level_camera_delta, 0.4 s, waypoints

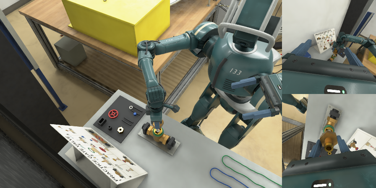R -9 889 513, 0 100 0, -5 0 -100, 51. L 257 580 395, -97 26 -2, -1 3 100, 110. Base. Camera 1077, -8 79 60, 100 10 0

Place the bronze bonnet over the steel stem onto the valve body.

R500509501500500500490 L500500500 B500500500
